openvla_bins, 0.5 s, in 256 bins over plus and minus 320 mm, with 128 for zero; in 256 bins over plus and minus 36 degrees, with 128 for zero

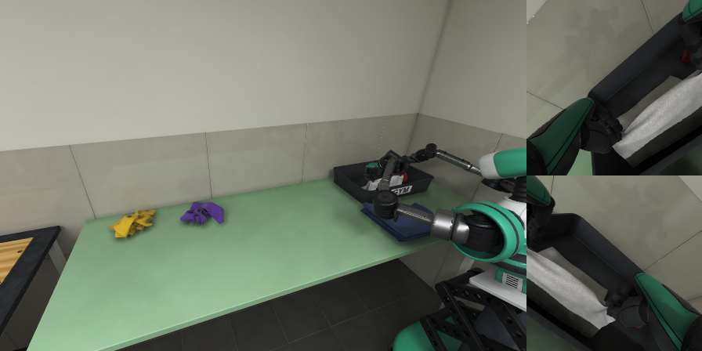R 818 -11 1471, -5 86 51, -41 -48 77, 0, tips 14 41 124, 22 52 126, 4 51 125, -12 47 122, -28 49 109. L 627 22 1412, -3 85 52, 28 51 -81, 0, tips 14 -40 124, 23 -52 126, 3 -51 125, -13 -47 121, -28 -49 109. Base. Camera 774, 1 -89 -45

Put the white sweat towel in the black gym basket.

124 133 144 124 129 126 0 128 128 128 128 128 128 128 128 128 128 128 128 128 128 128 124 132 143 124 129 127 0 128 128 128 128 128 128 128 128 128 128 128 128 128 128 128 128 128 128
